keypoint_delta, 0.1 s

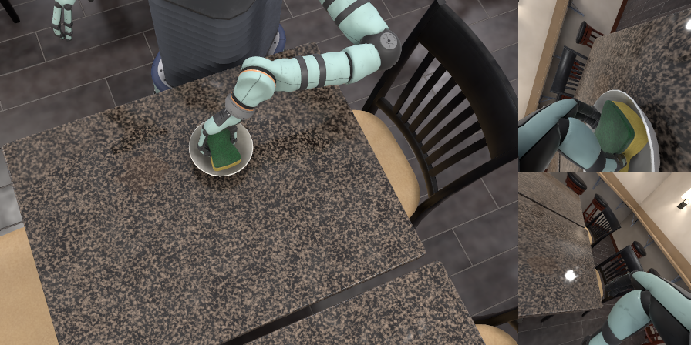R -299 934 677, 0 100 0, -37 0 -93, 81, tips 13 -10 103, 18 89 104, 3 90 105. L -19 1161 506, 11 94 -32, 94 0 33, 40, tips 13 -13 104, 18 -65 105, 3 -66 105. Camera 1966, 6 93 36, 100 -6 0

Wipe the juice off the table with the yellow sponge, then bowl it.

R500500500500500500500500500 L500502500486500496514500506t500494499i500503500m500503499
